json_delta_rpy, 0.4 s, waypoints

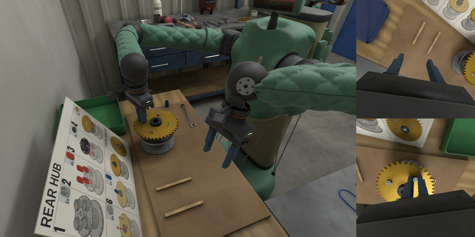R 730 82 128, 0 0 -100, 23 -97 0, 12. L 627 396 190, 30 5 -95, 16 -99 0, 60. Camera 882 673 616, -35 -69 -63, -88 47 -1

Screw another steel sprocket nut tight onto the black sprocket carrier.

{"right": {"position": {"x": -1.0, "y": 0.4, "z": -0.5}, "rotation": {"roll": -0.1, "pitch": 0.0, "yaw": -52.7}, "grip": 0.00}, "left": {"position": {"x": 0.0, "y": -0.2, "z": 0.1}}}
